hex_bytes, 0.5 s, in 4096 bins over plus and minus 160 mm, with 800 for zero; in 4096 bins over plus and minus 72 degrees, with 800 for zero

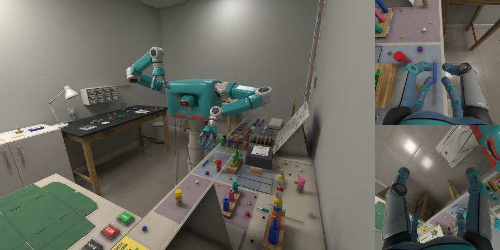R -187 99 1198, 0 100 0, 85 0 -53, 126, tips 0 -73 123, 72 0 123, 0 72 123, -72 0 123. L 78 403 884, -37 72 -58, -87 -49 -5, 29, tips 0 21 123, 21 0 123, 0 -21 123, -21 0 123. Base. Camera 496, -1 29 96, 100 5 0

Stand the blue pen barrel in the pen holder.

80080080080080080000080080080080080080080080080080080080078A73F8E57F38197F0C3C800800800800800800800800800800800800800800800
